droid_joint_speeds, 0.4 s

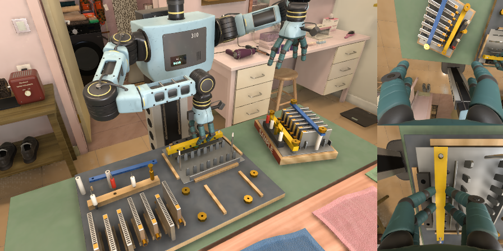R joints 74 40 -85 124 -104 92 -92, 356 -92 57, 0 -1 -100, 100 -9 0, 14, tips 19 -14 131, 19 16 131, -19 15 131, -19 -15 131. L joints 115 60 -87 110 -69 109 -36, 407 246 292, 0 0 -100, 0 -100 0, 112, tips 19 66 131, 19 -66 131, -19 -66 131, -19 66 131. Torso joints 729. Base. Camera 964 -510 607, -71 43 -56, 53 85 -3

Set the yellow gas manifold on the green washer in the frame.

[0.01, 0.00, 0.01, 0.00, 0.02, 0.01, 0.00, 0.86, 0.000, -0.039, 0.013, 0.000, 0.062, 0.027, 0.000, 0.060, 0.027, 0.000, -0.060, 0.026, 0.00, 0.00, 0.00, 0.00, 0.00, 0.00, 0.00, 0.00, 0.000, 0.000, 0.000, 0.000, 0.000, 0.000, 0.000, 0.000, 0.000, 0.000, 0.000, 0.000, 0.000, 0.000, 0.000, 0.000]
